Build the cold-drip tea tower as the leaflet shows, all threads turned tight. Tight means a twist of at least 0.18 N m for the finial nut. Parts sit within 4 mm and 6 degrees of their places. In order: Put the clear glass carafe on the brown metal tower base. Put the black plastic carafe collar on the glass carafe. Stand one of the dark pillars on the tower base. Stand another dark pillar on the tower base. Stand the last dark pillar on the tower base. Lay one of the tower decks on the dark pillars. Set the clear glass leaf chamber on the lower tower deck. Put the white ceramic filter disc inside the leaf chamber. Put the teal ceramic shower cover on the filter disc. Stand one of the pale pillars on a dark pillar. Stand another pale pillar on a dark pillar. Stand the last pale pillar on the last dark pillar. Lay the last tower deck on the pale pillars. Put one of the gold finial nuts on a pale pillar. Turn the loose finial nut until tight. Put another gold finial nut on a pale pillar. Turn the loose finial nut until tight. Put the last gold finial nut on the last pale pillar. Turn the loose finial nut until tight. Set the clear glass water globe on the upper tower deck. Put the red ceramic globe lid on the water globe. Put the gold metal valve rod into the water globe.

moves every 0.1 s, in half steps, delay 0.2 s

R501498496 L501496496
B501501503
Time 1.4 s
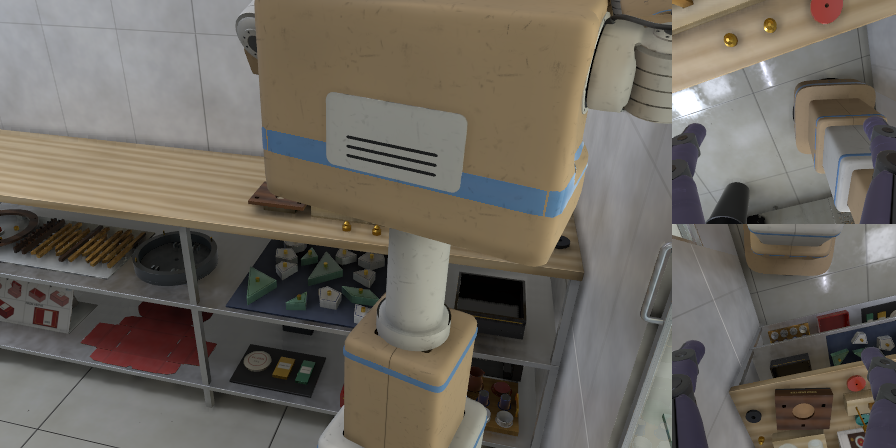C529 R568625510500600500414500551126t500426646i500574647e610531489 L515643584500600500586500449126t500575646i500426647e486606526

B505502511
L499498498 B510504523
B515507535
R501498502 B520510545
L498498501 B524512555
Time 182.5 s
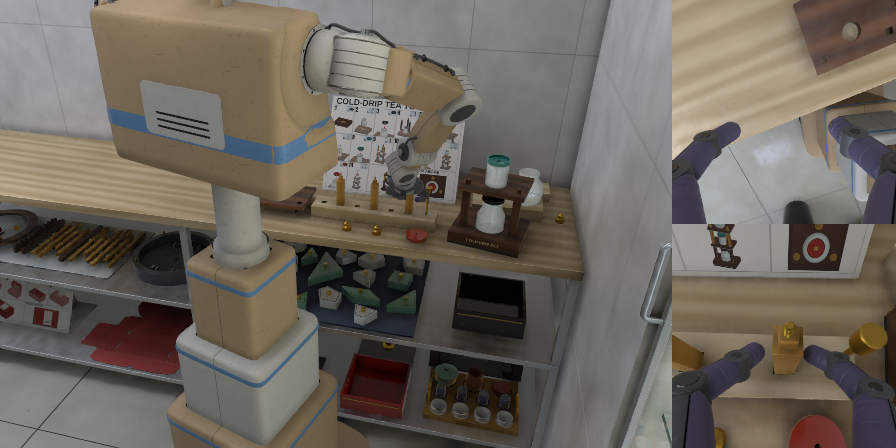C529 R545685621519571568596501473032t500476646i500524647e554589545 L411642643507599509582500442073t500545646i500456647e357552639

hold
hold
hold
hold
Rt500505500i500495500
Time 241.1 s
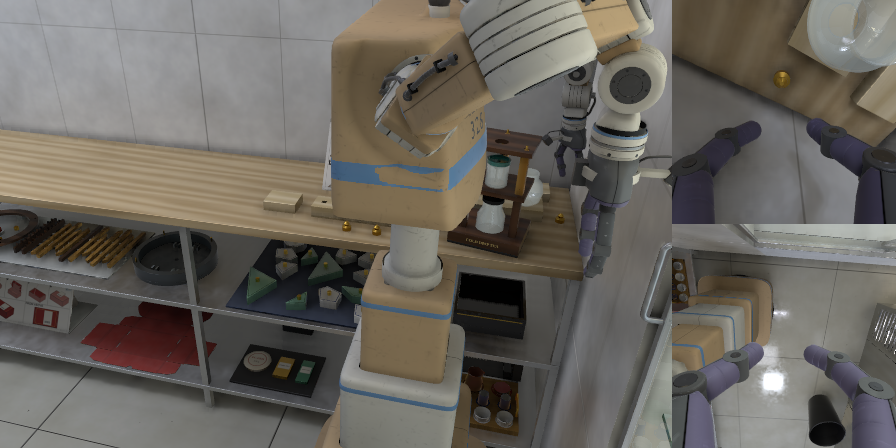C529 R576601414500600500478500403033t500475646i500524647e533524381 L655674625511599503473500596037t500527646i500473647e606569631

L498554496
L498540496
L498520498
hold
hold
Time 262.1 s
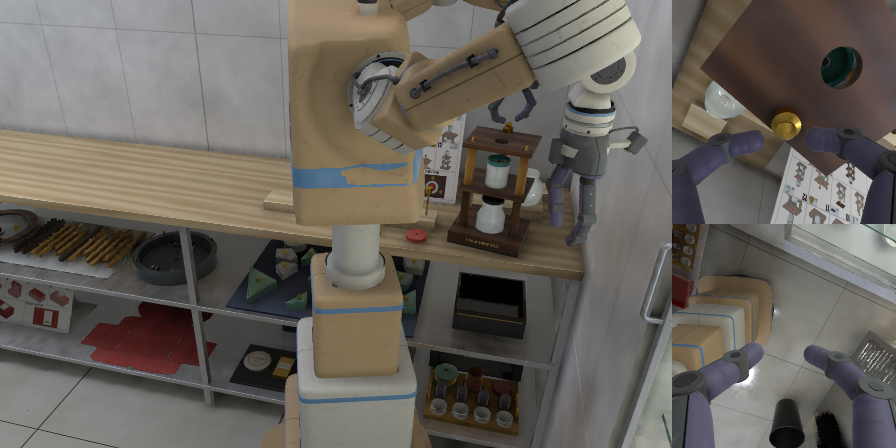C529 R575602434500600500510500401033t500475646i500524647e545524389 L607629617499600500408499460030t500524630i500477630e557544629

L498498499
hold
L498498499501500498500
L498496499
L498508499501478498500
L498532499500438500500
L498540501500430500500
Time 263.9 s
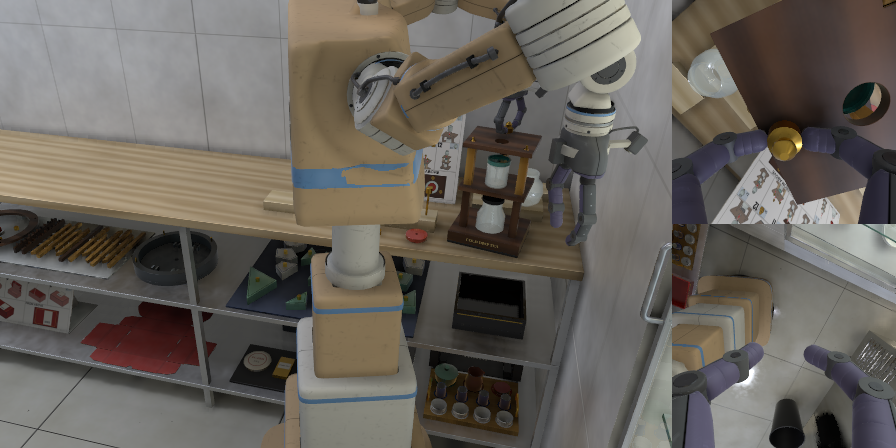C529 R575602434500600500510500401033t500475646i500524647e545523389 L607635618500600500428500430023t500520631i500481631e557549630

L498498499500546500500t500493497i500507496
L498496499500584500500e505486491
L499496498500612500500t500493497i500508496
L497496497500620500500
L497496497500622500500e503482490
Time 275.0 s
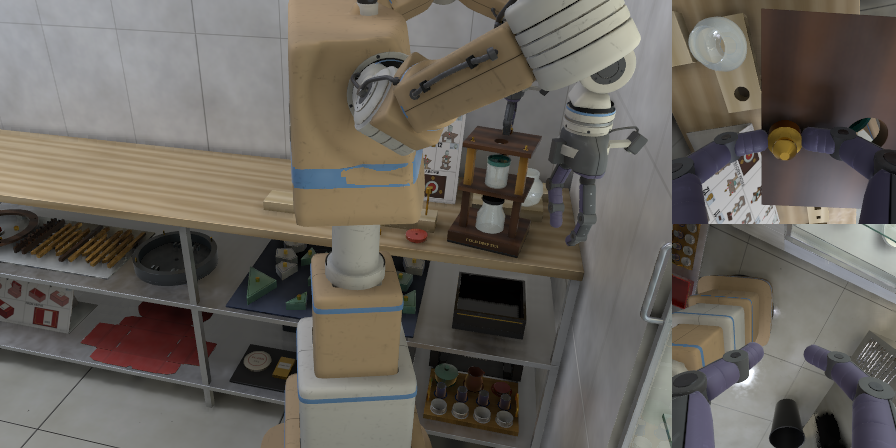C529 R575602434500600500510500401033t500475646i500524647e545523389 L606636618500600500473500404024t500521630i500481631e557543629

L494498498500376500500t500501500i500498500
L494496498500376500500
L496496499500378500500
L496498499500374500500i500499500e505508497
L496498499500376500500
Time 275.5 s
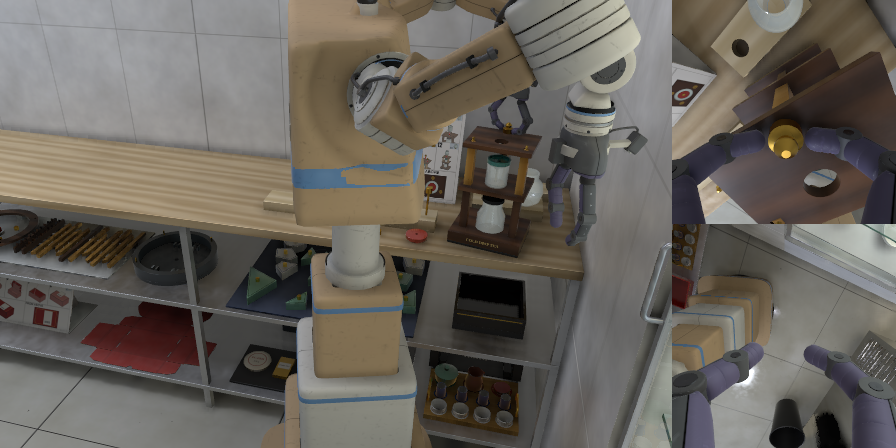C529 R575602434500600500510500401033t500475646i500524647e545524389 L606635618500600500573499432029t500524630i500478630e556548631

L497496497500376500500i500499500e504496495
L497498497500378500500
L497496497500376500500e507496491
L496498499498374501500
L499496498498378499500e507494491
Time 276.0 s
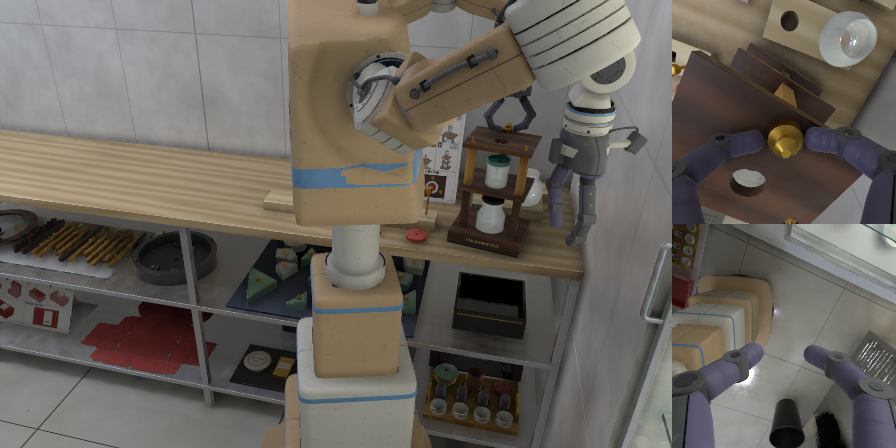C529 R575602434500600500510500401033t500475646i500524647e545524389 L606636617500600500593499536030t500523630i500477630e556548631

L498498499500376500500
L498496499500376500500e506498493
L498498499498378499500
L498496499498378499500e506500493
L498498499500376500500
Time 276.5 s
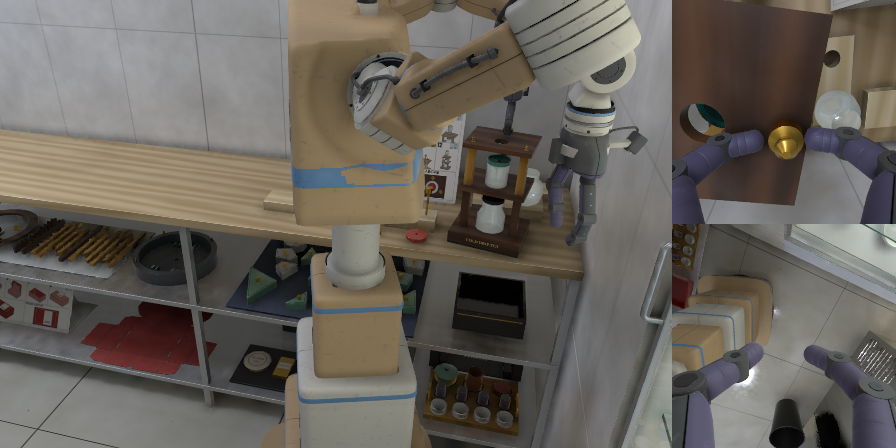C529 R575602434500600500510500401033t500475646i500524647e545523389 L606635617501600500510500600030t500523630i500477630e557548631

L498496499500376500500e507496491
L498498501500376500500
L498496501498376499500e506498493
L498498501498378499500
L498496501498378499500e503500497
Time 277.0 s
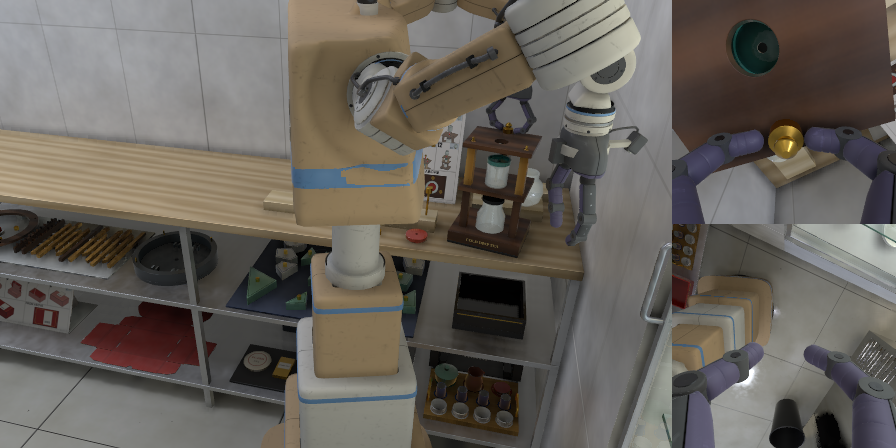C529 R575602434500600500510500401033t500475646i500524647e545523389 L606635617500600500415500552030t500523630i500477630e557548630

L496498501500378500500
L498496499500376500500e506500493
L496498501500382500500
L498496499500426500500e504496495
L496498499500472500500
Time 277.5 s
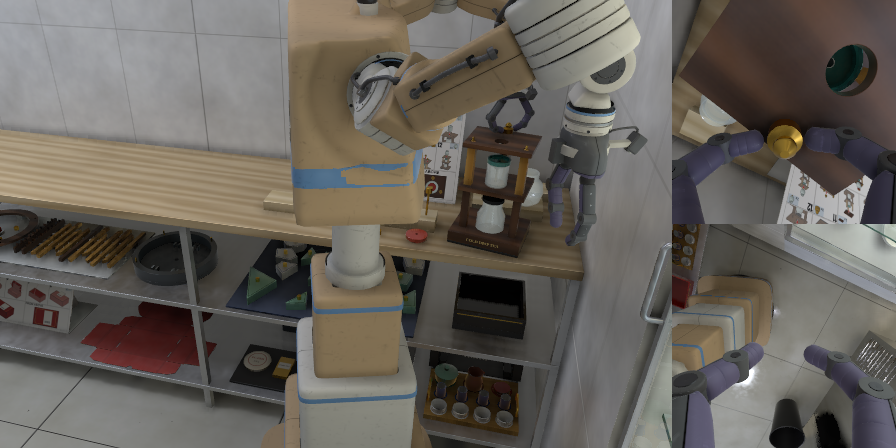C529 R575602434500600500510500401033t500475646i500524647e545523389 L607635618500600500414500448030t500523630i500477630e557549631

L498496499
hold
Lt500495500i500505500
L496498501
L496498501498502499500t500495500
L498498501498504499500t500502500i500500501
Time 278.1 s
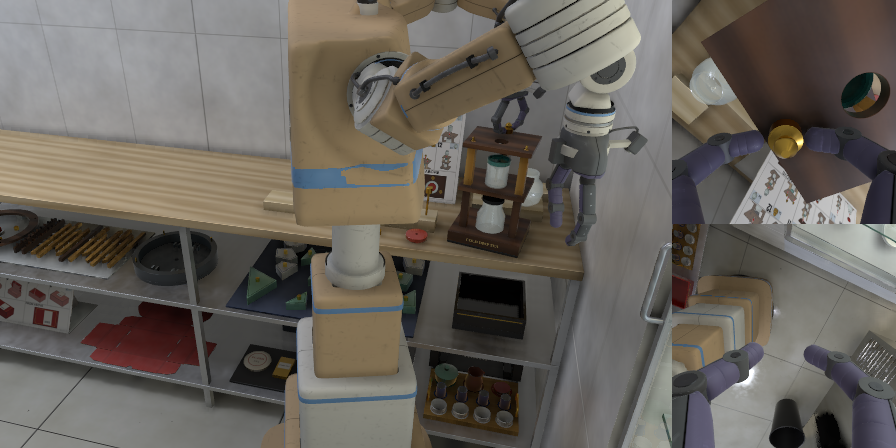C529 R575602434500600500510500401033t500475646i500524647e545523389 L607635618500600500421500438026t500521630i500479630e557548630

L498498501500506500500t500500498i500503498
L498498499500512500500t500497497i500507496
L498498499500528500500t500495497i500509495
L498498499500564500500i500508497
L496496499500598500500t500494498
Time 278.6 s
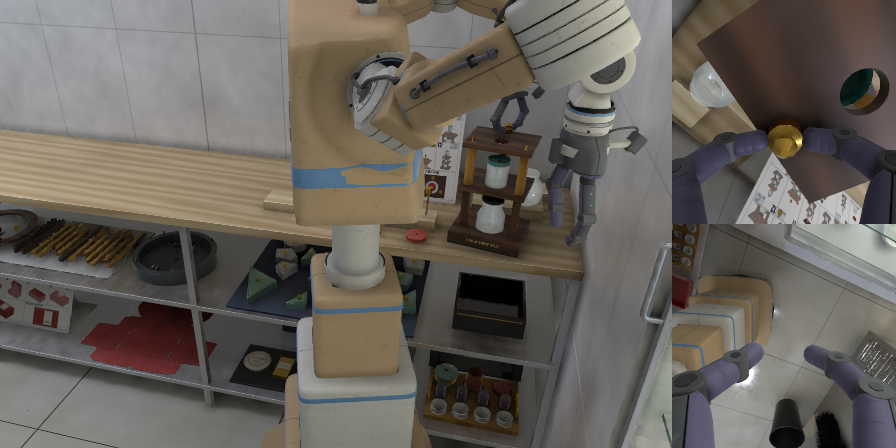C529 R575602434500600500510500401033t500475646i500524647e545523389 L607636618500600499417500444022t500520629i500482629e557548630

L497496497500614500500
L497496497501620498500i500508497e506480487
L497496497501622498500
L496496499500624500500e504494493
L496496499500624500500
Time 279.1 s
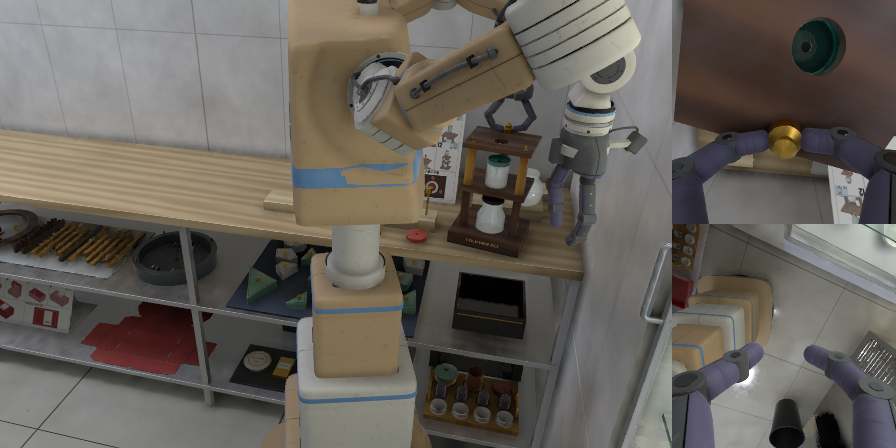C529 R575602434500600500510500401033t500475646i500524647e545523389 L607636617500600500405500531021t500519629i500482630e557544629

L496498499500620500500e503502497
L496498499500618500500e505508497
L496498499500622500500
L496496499501622498500e505502495
L496496501501622498500
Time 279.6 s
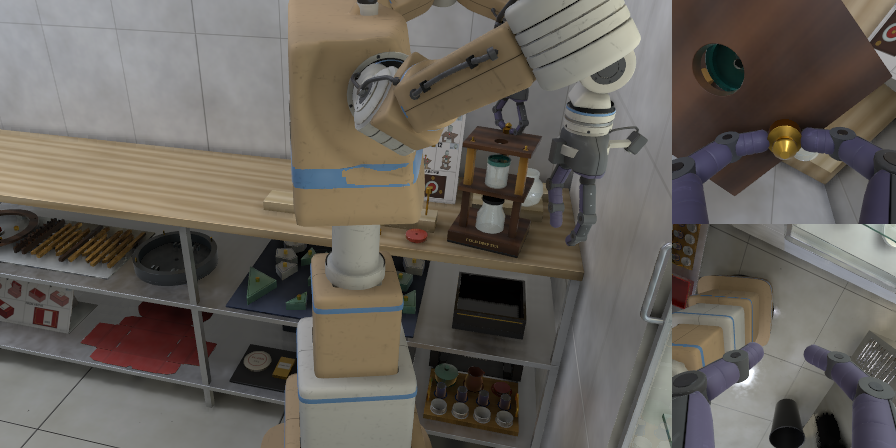C529 R575602434500600500510500401033t500475646i500524647e545523389 L606636617500600500484500599020t500519629i500483630e557545629

L496498501500620500500e503502497
L496496501500620500500
L496498501500622500500e502504499
L496496501501622498500
L496498501501620498500e505502495
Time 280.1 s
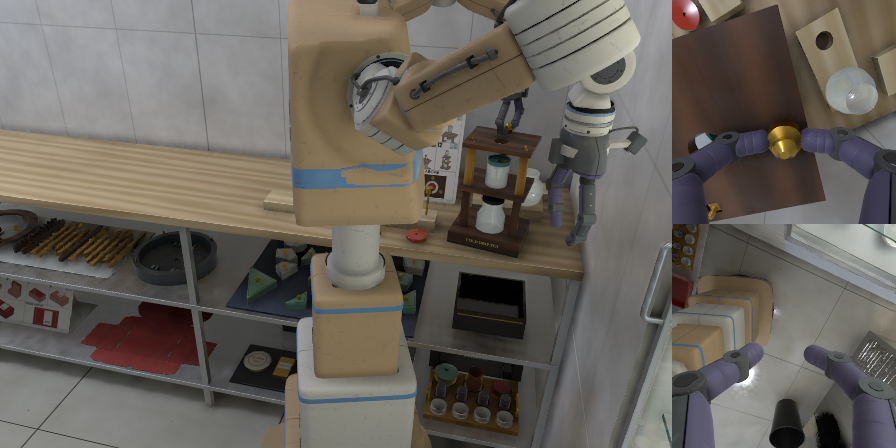C529 R575602434500600500510500401033t500475646i500524647e545523389 L606636617500600500580500560021t500519629i500483630e557544629

L498498501500622500500e502506499
L498498501500622500500
L498496501500624500500e503502497
L498496499501622498500
L498498501501620498500e502504499
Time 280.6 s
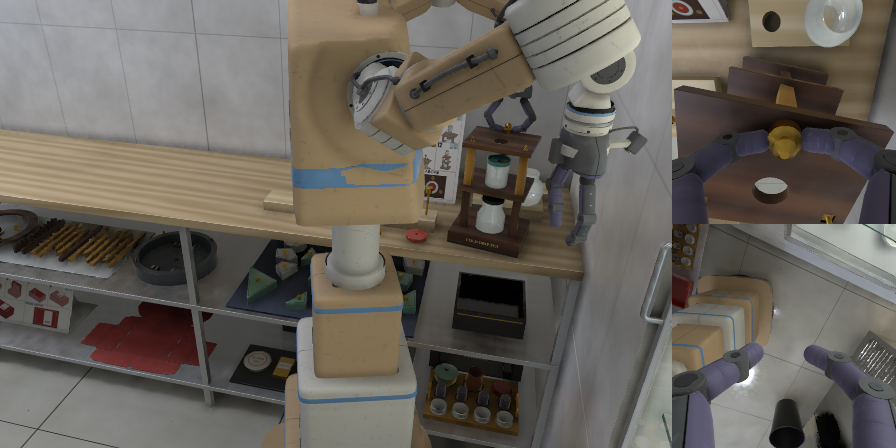C529 R575602434500600500510500401033t500475646i500524647e545523389 L606636618500600500590500456020t500519629i500483630e557544629

L498496501500620500500
L498498501500620500500e505504495
L500498500500622500500
L498498499500612500500
L498496499500572500500
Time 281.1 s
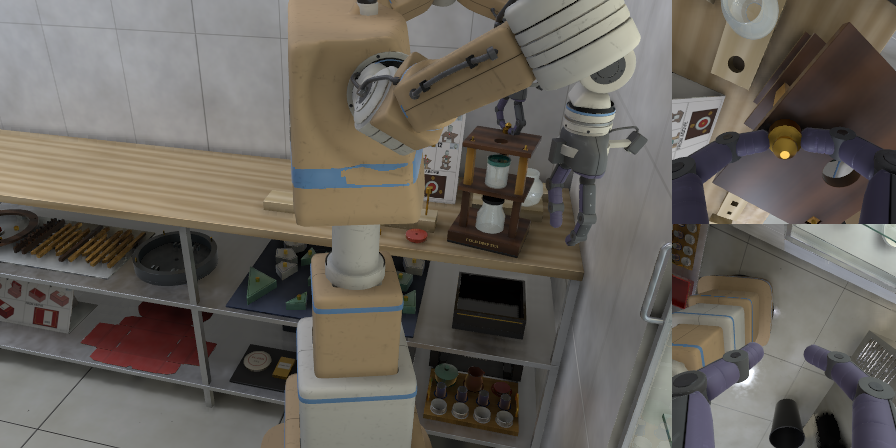C529 R575602434500600500510500401033t500475646i500524647e545523389 L606636618500600500503500400020t500519629i500483630e557544629

hold
hold
L498496499498500499500
hold
hold
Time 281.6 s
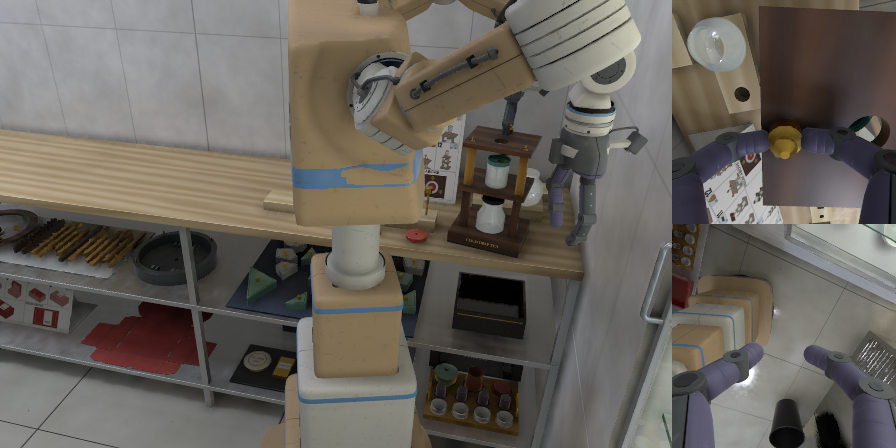C529 R575602434500600500510500401033t500475646i500524647e545523389 L606636618500600500461500408020t500519629i500483630e557543628

L496496499502500499500t500496498i500506497
L496496499502492499500t500499499i500502499
L496496499501450498500t500501500i500499500
L496498499500406500500t500503500i500497500
L494498500500384500500t500504500i500497500
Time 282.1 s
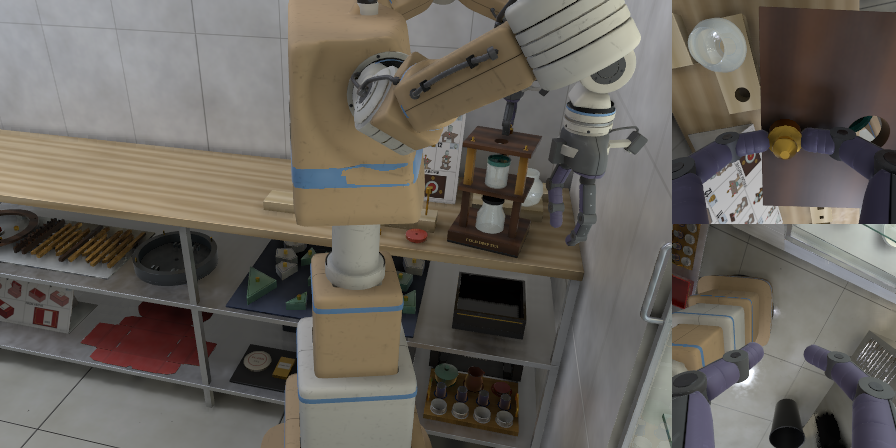C529 R575602434500600500510500401033t500475646i500524647e545523389 L606636618500600500467500406022t500520630i500482630e557543629

L496498501500376500500
L494498498500376500500t500501500i500498500
L496498499500376500500i500498500
L496498499500378500500e502506499
L496496499500376500500
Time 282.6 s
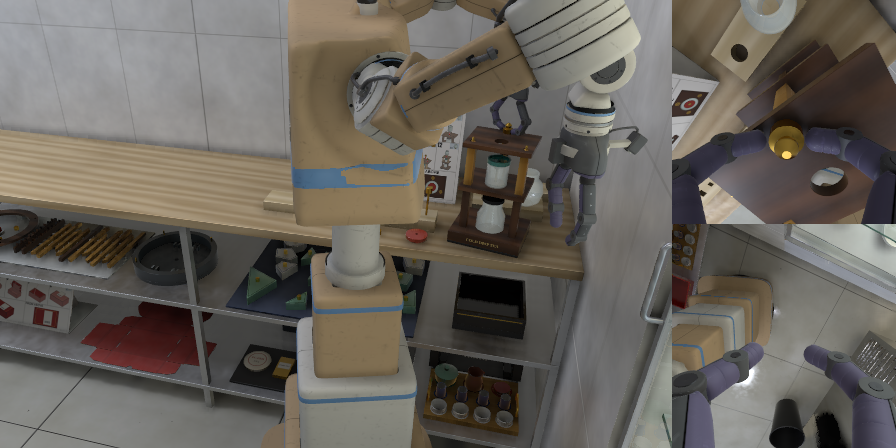C529 R575602434500600500510500401033t500475646i500524647e545523389 L606636618500600500565500424029t500524630i500479630e557548631

L497496497500376500500e504496495
L497498497500378500500
L497496497501378498500e504496495
L496498499500376500500
L498496499498374499500e504496495
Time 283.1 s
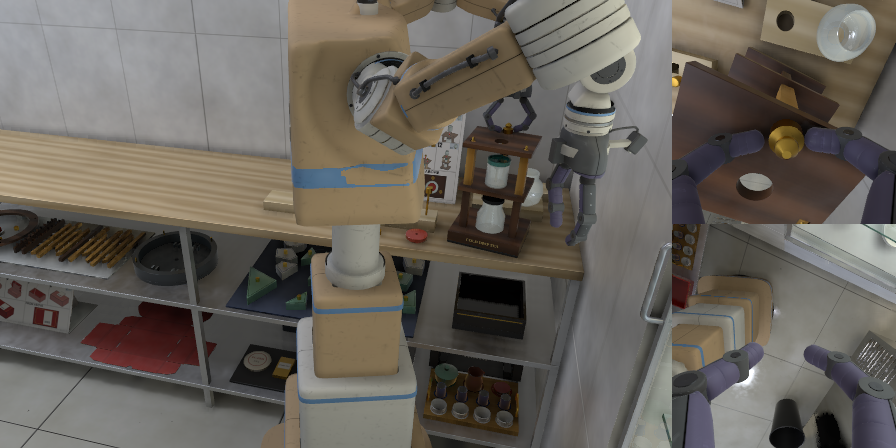C529 R575602434500600500510500401033t500475646i500524647e545523389 L606636617500600500597500524030t500524630i500477630e557548631

L498498499498374499500
L498496499500376500500e506500493
L498498499500374500500
L498496499500378500500e507496491
L498498499500378500500
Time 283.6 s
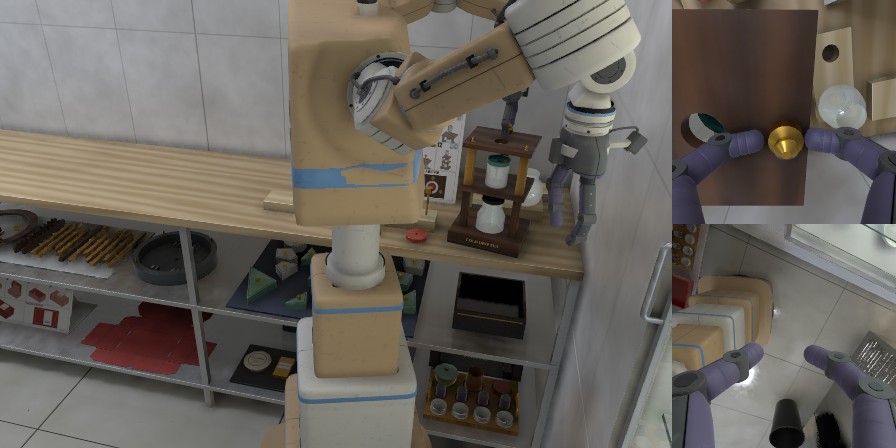C529 R575602434500600500510500401033t500475646i500524647e545523389 L606636617500600500520500598030t500524630i500477630e557549631

L498496499501374498500e504496495
L498498499501376498500
L498496499498378499500e503500497
L498498501498376499500e503500497
L498496501500376500500e504496495
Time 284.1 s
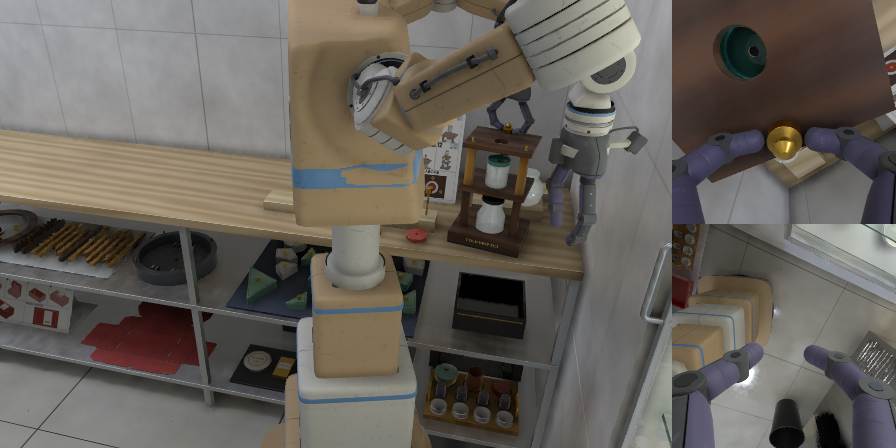C529 R575602434500600500510500401033t500475646i500524647e545523389 L606636617500600501421500562030t500523630i500477630e557548630

L498498501500376500500
L498496501500376500500e502508499
L496498501500384500500
L498496501501424498500
L496498501501470498500
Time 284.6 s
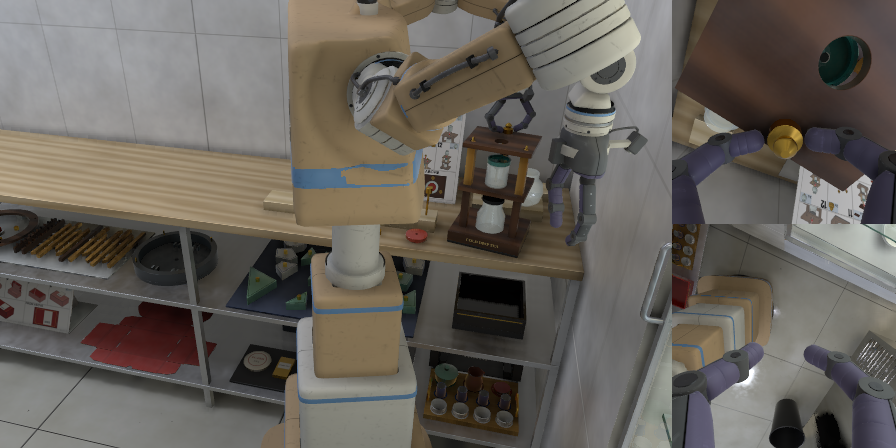C529 R575602434500600500510500401033t500475646i500524647e545524389 L606636618500600500409500458030t500523630i500477630e557550630

L496498499
hold
hold
hold
hold
hold
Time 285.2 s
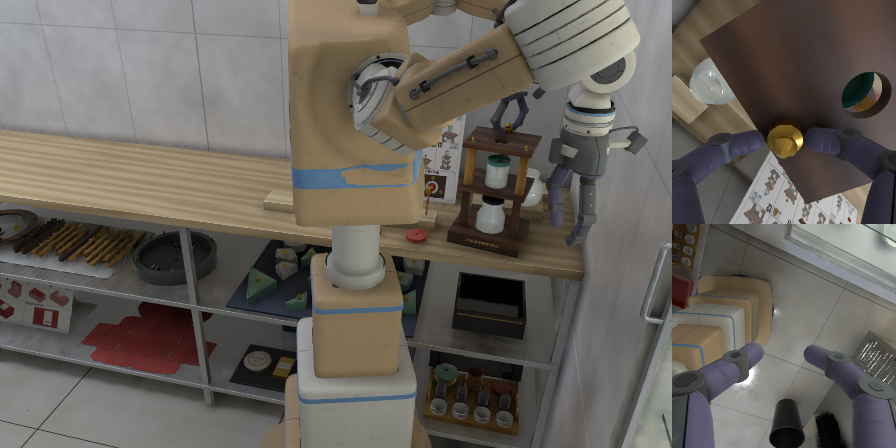C529 R575602434500600500510500401033t500475646i500524647e545524389 L607636618501600501421501438030t500523630i500477630e557550631

L498498499
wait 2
L496498499
Lt500494500i500505500
L496496499498502501500
L498496499
Lt500502500i500501500
L498498501500508500500t500500499i500504498
L496498501500518500500t500497498i500507497
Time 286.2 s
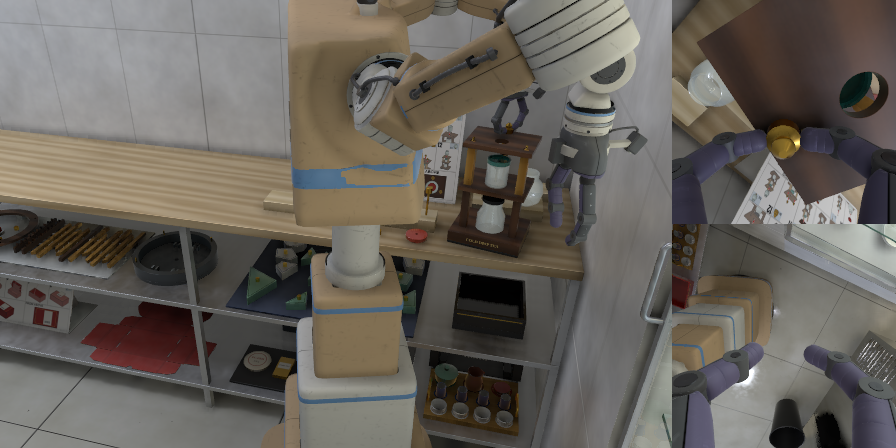C529 R575602434500600500510500401033t500475646i500524647e545524389 L607636617500600500421500439023t500520630i500480631e557550631

L496498499500546500500t500494497i500508496
L498498499500584500500
L499496498500608500500t500494498i500508497e505482489
L497496497500618500500t500494498
L497496497501620498500
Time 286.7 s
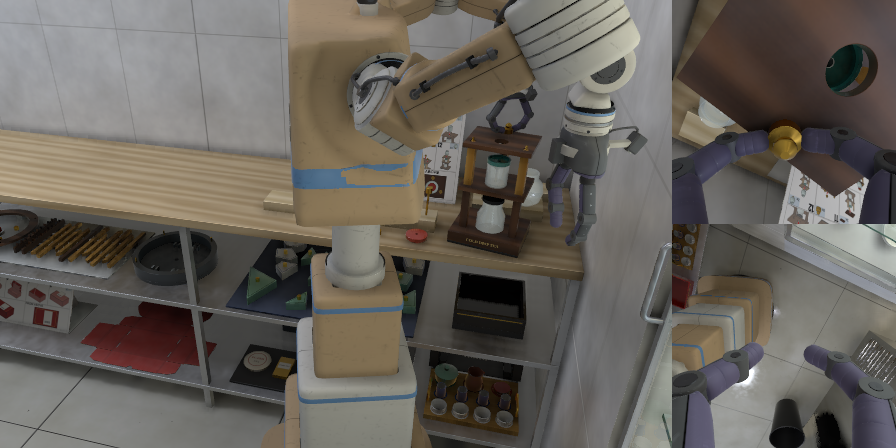C529 R575602434500600500510500401033t500475646i500524647e545524389 L607636617499600500401499489021t500519629i500482630e557548630

L496496499498622499500i500509496e503482490
L496498499498622499500
L496496499500620500500e504494493
L496496499501622498500
L496498499500622500500e503502497
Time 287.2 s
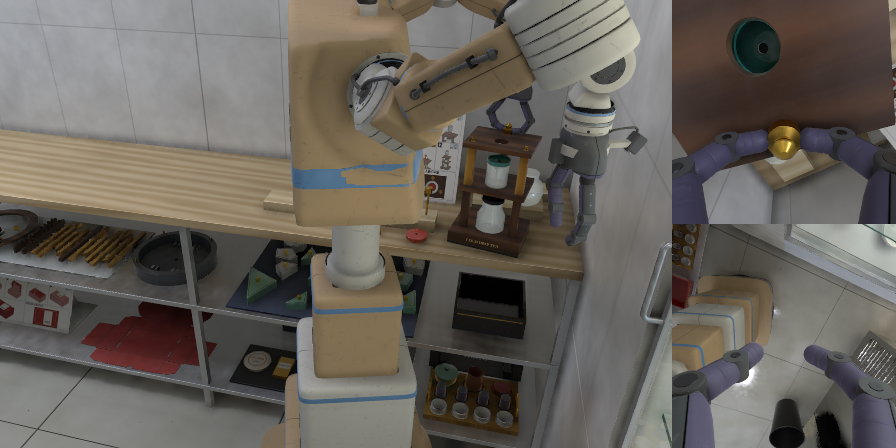C529 R575602434500600500510500401033t500475646i500524647e545524389 L606636617500600500443500582021t500519630i500482630e557544629

L496496499500622500500e505506497
L496496499500620500500
L496498499500622500500e503502497
L496498499500618500500
L496496499500594500500
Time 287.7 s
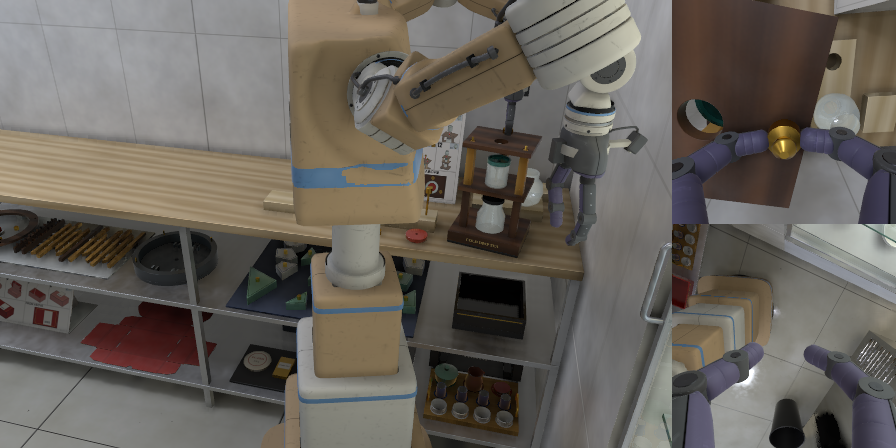C529 R575602434500600500510500401033t500475646i500524647e545523389 L606636617499600500547500588020t500519630i500482630e557545629

L496496499501548498500
hold
hold
Lt500496498i500507497
L499496498498494499500t500499499i500502499
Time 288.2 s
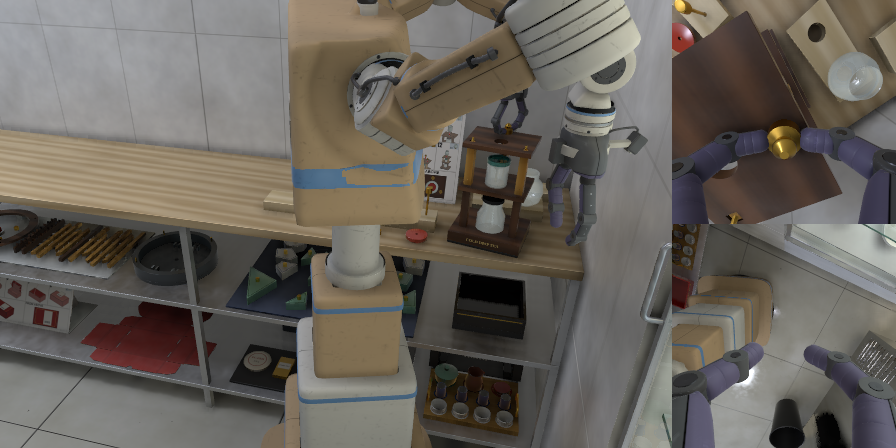C529 R575602434500600500510500401033t500475646i500524647e545524389 L606636617500600500579500561020t500519630i500482630e557544629

L499496498498464499500t500501500i500499500
L499496498500430500500t500503500i500497500
L498496499499412502500t500504500i500496500
L498496499500410500500t500503500
L498498499500410500500t500501500
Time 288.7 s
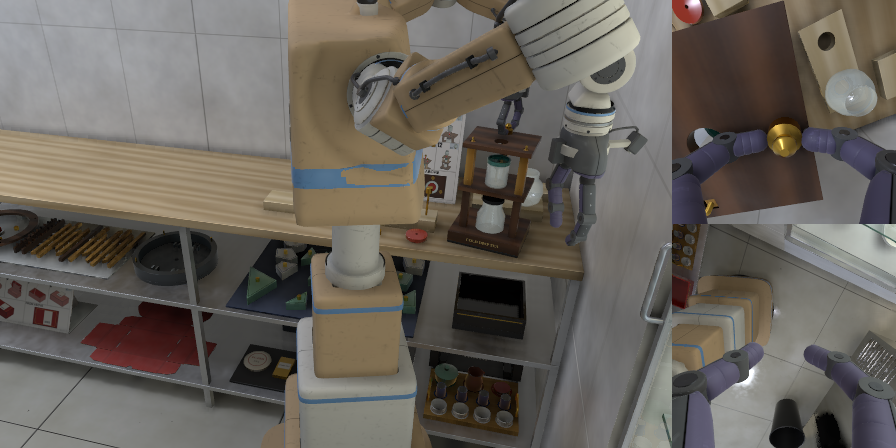C529 R575602434500600500510500401033t500475646i500524647e545524389 L606636617500600499547501588026t500522630i500480630e557546629

L498496499500416500500
L498496499499448502500
L498496499500478500500
hold
hold
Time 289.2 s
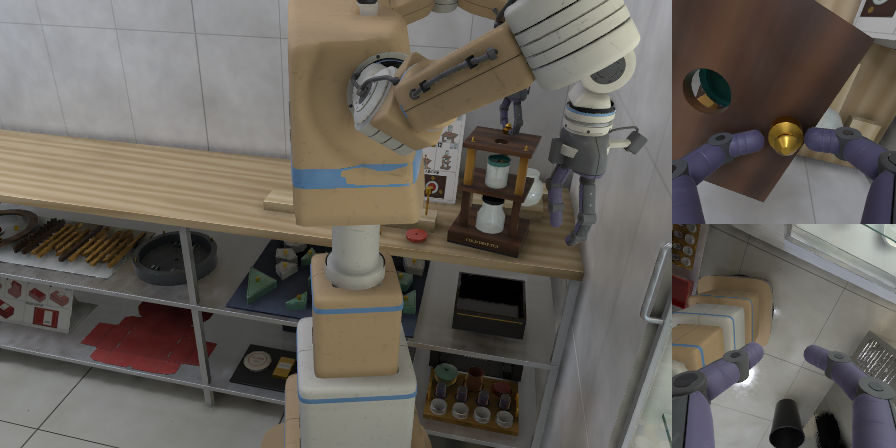C529 R575602434500600500510500401033t500475646i500524647e545524389 L607635617500600499493501600029t500523630i500478630e557548630

L496498501502502501500t500494500i500505500
L494500500
L494500498502504501500i500505500
L496498499500506500500t500501500i500501500
L496498499500514500500t500499499i500504498
L496498499500526500500t500497497i500507496
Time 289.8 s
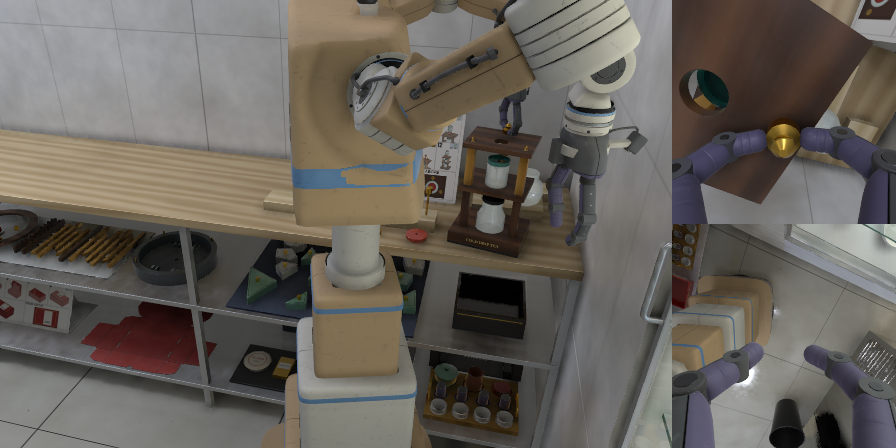C529 R575602434500600500510500401033t500475646i500524647e545524389 L606636617500600501494499600022t500519630i500481631e557548630

L496498499500548500500t500495497i500509496
L496496499500570500500i500508496
L496496499500582500500t500494498i500508497
L496496499500584500500
L496496501500584500500i500508497e502484492
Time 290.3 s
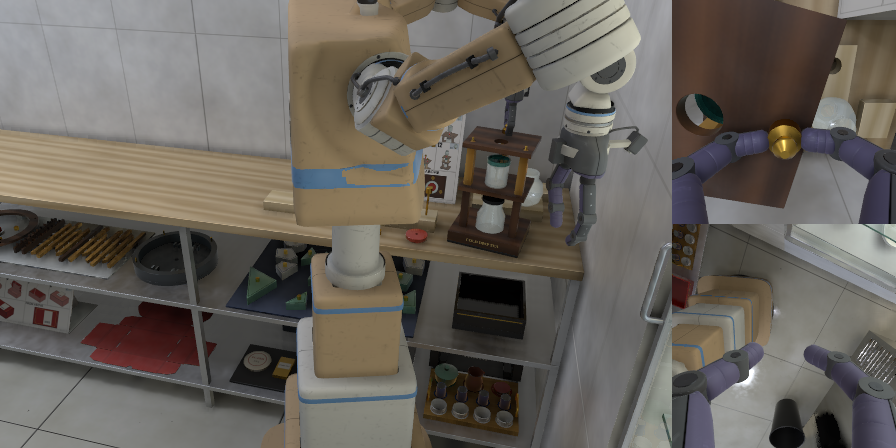C529 R575602434500600500510500401033t500475646i500524647e545524389 L606636617499600500535500594021t500520629i500482630e557547630

L496496501500580500500
L496496499500550500500
hold
hold
hold
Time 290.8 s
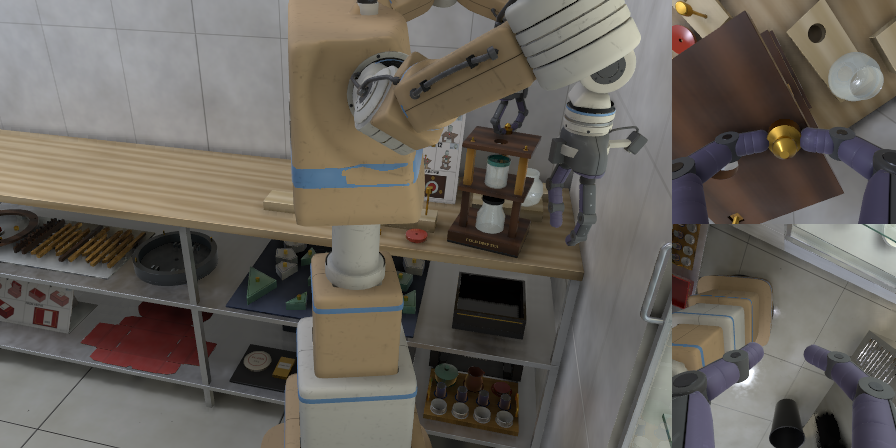C529 R575602434500600500510500401033t500475646i500524647e545523389 L606636617499600501582500558020t500519630i500482630e557544629

L498496499499500498500t500489494i500516491
L498496499499504498500t500482489i500525483
L496496499498518499500t500480487i500529479
L496498499500530500500t500479487i500530479
L496498499500534500500e502506499
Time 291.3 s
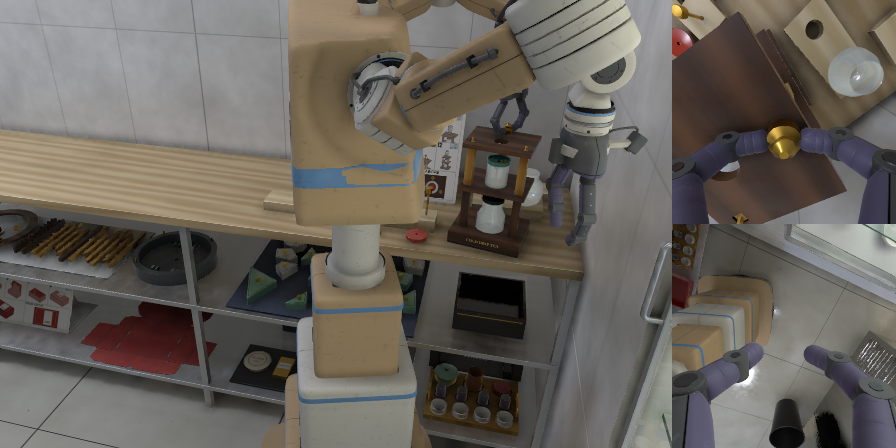C529 R575602434500600500510500401033t500475646i500524647e545523389 L606636617500600500585500553019t500518629i500482630e557544629

L496496499500534500500
L496498501500534500500i500530478
L498498499501534498500
L496496499501534498500
L496496501500532500500
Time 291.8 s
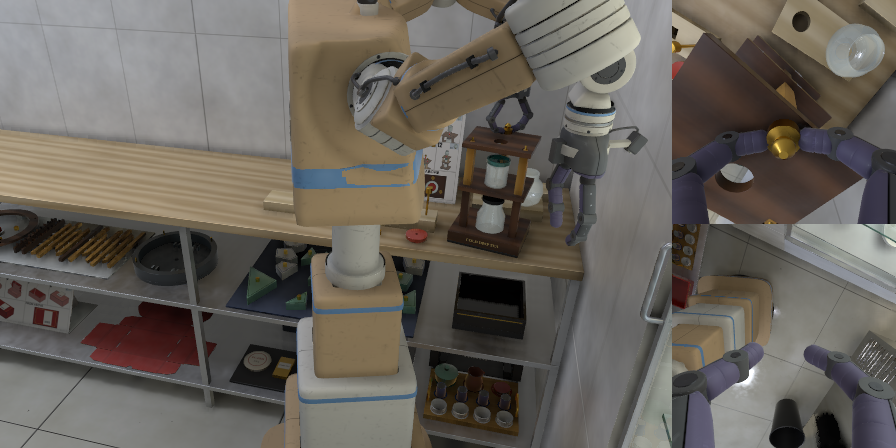C529 R575602434500600500510500401033t500475646i500524647e545524389 L606636617500600500597500525019t500518630i500482630e557544629

L496498501500532500500
L498498499500532500500e504510499
L496496499500534500500
L496498501501534498500
L498498499501532498500
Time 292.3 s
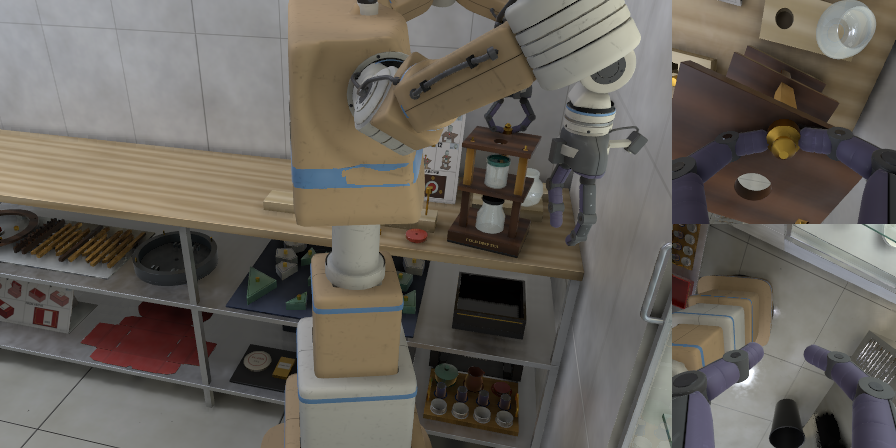C529 R575602434500600500510500401033t500475646i500524647e545523389 L606636617500600500600500496019t500518630i500482630e557545630

L498496499500532500500
L496496499500532500500
L496496501501534498500
L498496501501534498500e502508501
L498498501500534500500
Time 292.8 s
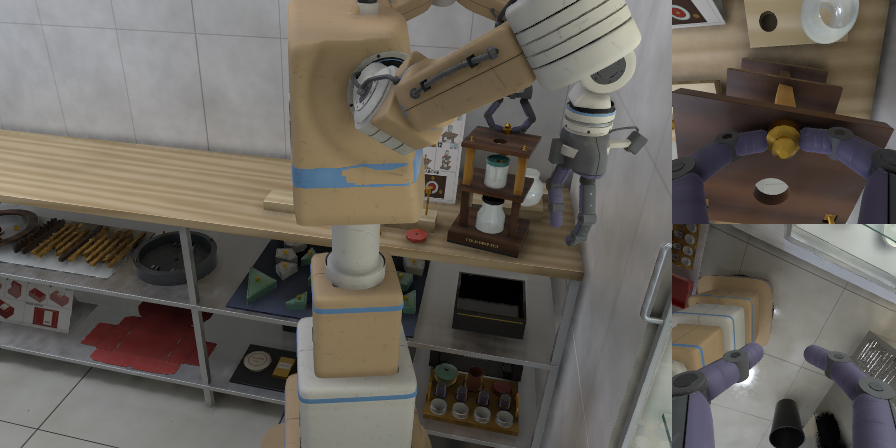C529 R575602434500600500510500401033t500475646i500524647e545523389 L606636617500600500594500467019t500518630i500482630e557544629

L496498499500532500500
L496496499500532500500
L498498499500534500500
L498498501501534498500
L496496501501534498500e502508501
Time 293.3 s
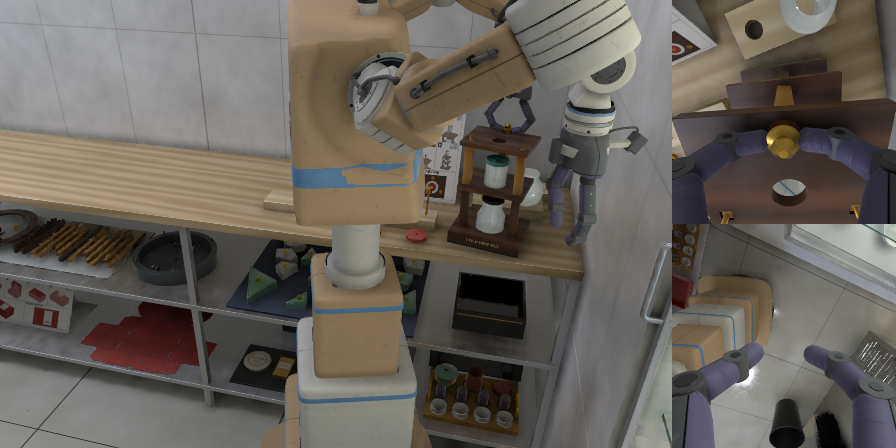C529 R575602434500600500510500401033t500475646i500524647e545523389 L606636617500600500580500441019t500518630i500482630e557544629

L496498501500532500500
L496498499500532500500
L496496499500532500500
L496496499500526500500
L498498499500518500500
